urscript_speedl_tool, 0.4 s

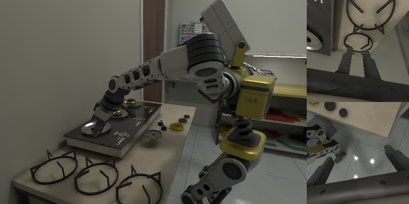R 475 282 1283, -45 88 -11, -23 0 97, 110. L -207 314 576, -47 88 10, -22 -1 -97, 24. Base. Camera 517, 1 32 95, 100 -2 0

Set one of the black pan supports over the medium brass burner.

speedl(in_tool([0.000, 0.000, 0.000, 0.00, 0.00, 0.00]), a=5) # right
rq_move(0) # right
speedl(in_tool([0.047, 0.034, 0.117, -0.65, -0.17, -1.07]), a=5) # left
rq_move(199) # left
set_base([0.000, 0.000, 0.000])
